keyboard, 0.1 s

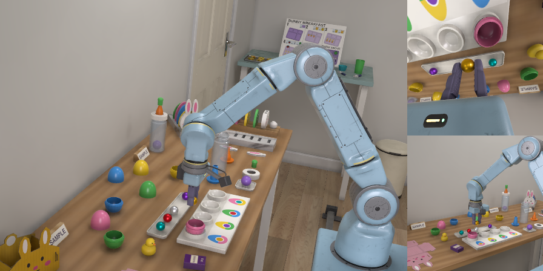R 33 657 1288, 0 100 0, -30 0 -95, 25. Base. Camera 750, 3 34 94, 99 -10 0

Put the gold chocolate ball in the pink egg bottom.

> d3 f2 s11 x1
